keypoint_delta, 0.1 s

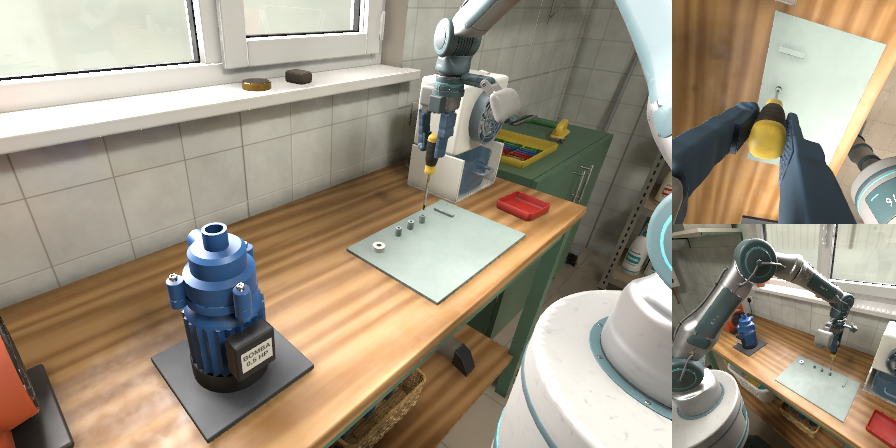R 254 326 921, 0 100 0, 66 0 -75, 29. Base. Camera 539, 2 50 86, 100 -3 0

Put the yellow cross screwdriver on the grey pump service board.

R499500500520500478482500522 B500500500
